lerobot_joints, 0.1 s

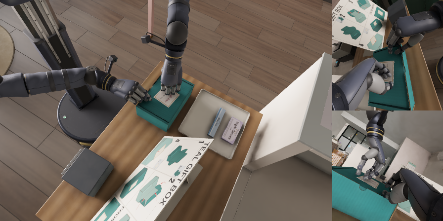R joints 22 17 -76 85 -73 -49 113, 509 64 956, 70 33 -63, 63 14 77, 1, tips 15 37 123, 16 61 126, 6 44 74, -10 40 66, -21 40 59. L joints 57 43 -83 92 67 -49 -3, 518 160 955, -11 15 -98, -60 78 18, 14, tips 15 -31 124, 20 -59 125, 4 -62 125, -13 -63 122, -27 -65 109. Torso joints 887. Base. Camera 789 -203 1632, -25 37 -89, 73 68 8
{"right_j1.pos": 22.3, "right_j2.pos": 16.7, "right_j3.pos": -76.3, "right_j4.pos": 84.8, "right_j5.pos": -73.1, "right_j6.pos": -49.0, "right_j7.pos": 113.4, "right_grip.pos": 1, "right_thumb_x.pos": 15.3, "right_thumb_y.pos": 36.6, "right_thumb_z.pos": 123.4, "right_index_x.pos": 15.8, "right_index_y.pos": 60.6, "right_index_z.pos": 125.6, "right_middle_x.pos": 6.3, "right_middle_y.pos": 43.7, "right_middle_z.pos": 74.4, "right_ring_x.pos": -10.1, "right_ring_y.pos": 40.1, "right_ring_z.pos": 65.8, "right_little_x.pos": -21.3, "right_little_y.pos": 39.5, "right_little_z.pos": 59.0, "left_j1.pos": 57.2, "left_j2.pos": 43.5, "left_j3.pos": -82.9, "left_j4.pos": 91.7, "left_j5.pos": 66.9, "left_j6.pos": -48.8, "left_j7.pos": -3.4, "left_grip.pos": 15, "left_thumb_x.pos": 14.8, "left_thumb_y.pos": -31.4, "left_thumb_z.pos": 124.2, "left_index_x.pos": 20.3, "left_index_y.pos": -59.0, "left_index_z.pos": 125.4, "left_middle_x.pos": 4.3, "left_middle_y.pos": -61.8, "left_middle_z.pos": 125.2, "left_ring_x.pos": -12.6, "left_ring_y.pos": -63.2, "left_ring_z.pos": 121.5, "left_little_x.pos": -27.3, "left_little_y.pos": -65.0, "left_little_z.pos": 109.1, "t1.pos": 886.6, "forward.pos": 0.0, "left.pos": 0.0, "turn_left.pos": 0.0}

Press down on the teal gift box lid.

{"right_j1.pos": 22.3, "right_j2.pos": 16.5, "right_j3.pos": -76.4, "right_j4.pos": 83.9, "right_j5.pos": -73.3, "right_j6.pos": -49.0, "right_j7.pos": 114.0, "right_grip.pos": 14, "right_thumb_x.pos": 12.6, "right_thumb_y.pos": 24.1, "right_thumb_z.pos": 125.4, "right_index_x.pos": 15.7, "right_index_y.pos": 60.4, "right_index_z.pos": 125.6, "right_middle_x.pos": 6.3, "right_middle_y.pos": 43.7, "right_middle_z.pos": 74.5, "right_ring_x.pos": -10.2, "right_ring_y.pos": 40.8, "right_ring_z.pos": 65.2, "right_little_x.pos": -21.7, "right_little_y.pos": 39.5, "right_little_z.pos": 58.3, "left_j1.pos": 57.6, "left_j2.pos": 40.3, "left_j3.pos": -83.6, "left_j4.pos": 90.9, "left_j5.pos": 65.0, "left_j6.pos": -49.8, "left_j7.pos": -0.4, "left_grip.pos": 15, "left_thumb_x.pos": 14.9, "left_thumb_y.pos": -31.5, "left_thumb_z.pos": 124.2, "left_index_x.pos": 21.3, "left_index_y.pos": -60.0, "left_index_z.pos": 124.4, "left_middle_x.pos": 4.3, "left_middle_y.pos": -62.4, "left_middle_z.pos": 125.5, "left_ring_x.pos": -12.6, "left_ring_y.pos": -63.1, "left_ring_z.pos": 121.5, "left_little_x.pos": -27.3, "left_little_y.pos": -64.9, "left_little_z.pos": 109.1, "t1.pos": 886.8, "forward.pos": 0.1, "left.pos": 0.0, "turn_left.pos": 0.0}
